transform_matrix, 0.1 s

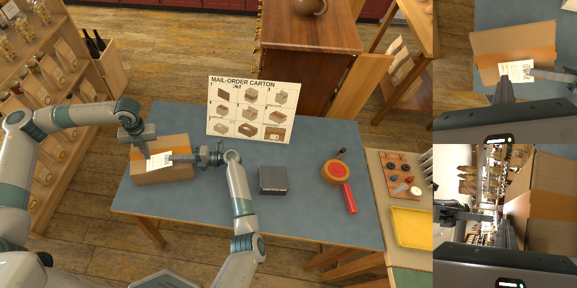R 614 131 137, -29 94 -15, 4 -15 -99, 0. L 568 212 178, -3 -2 -100, 53 -85 0, 0. Base. Camera 200 -270 1029, 51 24 -82, 40 -92 -2
right matrix: 0.956 0.044 -0.289 0.614 0.292 -0.148 0.945 0.131 -0.001 -0.988 -0.154 0.137; gripper: 0.000
left matrix: 0.849 0.527 -0.032 0.568 0.527 -0.850 -0.018 0.212 -0.037 -0.001 -0.999 0.178; gripper: 0.000
base: 0.000 0.000 0.000

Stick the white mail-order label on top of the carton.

right matrix: 0.956 0.043 -0.289 0.614 0.292 -0.148 0.945 0.131 -0.002 -0.988 -0.155 0.136
left matrix: 0.849 0.527 -0.032 0.569 0.527 -0.850 -0.019 0.211 -0.037 -0.001 -0.999 0.164
